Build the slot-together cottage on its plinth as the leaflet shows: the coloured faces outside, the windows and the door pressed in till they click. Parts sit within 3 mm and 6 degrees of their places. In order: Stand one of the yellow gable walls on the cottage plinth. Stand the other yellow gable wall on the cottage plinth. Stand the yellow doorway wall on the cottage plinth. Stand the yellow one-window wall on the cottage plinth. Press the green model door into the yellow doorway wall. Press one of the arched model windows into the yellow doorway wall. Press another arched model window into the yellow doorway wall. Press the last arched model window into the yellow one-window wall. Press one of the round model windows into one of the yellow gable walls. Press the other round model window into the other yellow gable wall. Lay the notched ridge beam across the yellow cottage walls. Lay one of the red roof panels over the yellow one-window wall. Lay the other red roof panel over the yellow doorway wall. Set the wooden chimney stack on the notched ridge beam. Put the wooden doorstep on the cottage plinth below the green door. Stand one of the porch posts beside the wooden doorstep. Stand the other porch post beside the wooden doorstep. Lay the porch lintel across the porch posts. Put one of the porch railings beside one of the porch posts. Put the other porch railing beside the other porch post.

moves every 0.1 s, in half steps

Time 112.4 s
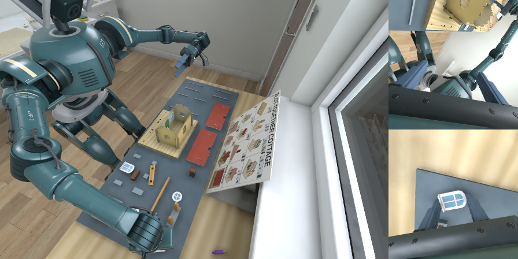C550 R476661269500600500400500491050e411587302 L481611440442544431510420441100e460605528

R504458505
R508440512499502498500
R514424521501502496500
R525418536504502493500
R536424554507502488500
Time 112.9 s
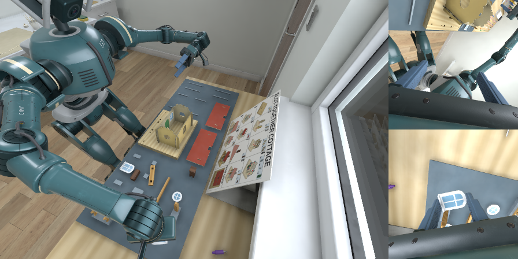C550 R480645273503600500400503493050e409578301 L481611440442544431510420441100e460605528

R542440575510502483500
R547456591513504480500
R547476605517508479500
R546490616519510478500
R537498622522510477500
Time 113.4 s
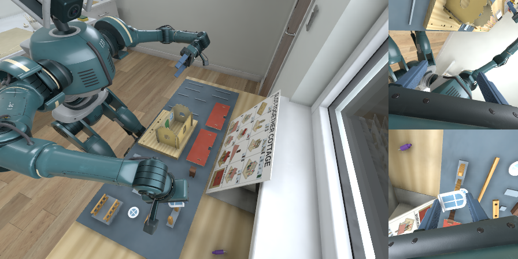C550 R492636298521597511402521500050e406572300 L481611440442544431510420441100e460605528

R532498624527512478500e488496493
R525496624529514479500
R519492626530514481500
R513486625532514482500
R509478624534516482500
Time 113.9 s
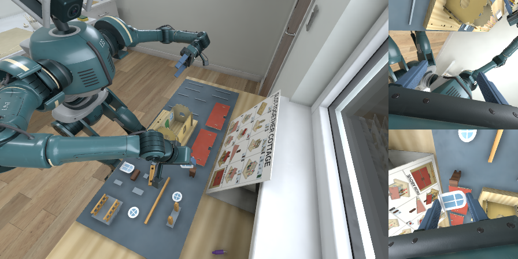C550 R498634331541586530409537519050e403572299 L481611440442544431510420441100e460605528

R506474623537518483500
R502468624539518485500
R498466623544520485500
R494466618544522487500e508470512
R492472596539520491500e512456519
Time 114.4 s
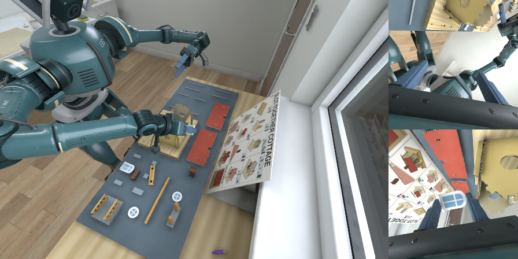C550 R498626363559564548421537549050e404568300 L481611440442544431510420441100e460605528

R492476573531516493500e518438532
R489480563530512496500e524404562
R487480564530512497500e533384593
R486470573541518497500e535404598
R483462580552528493500e532454568
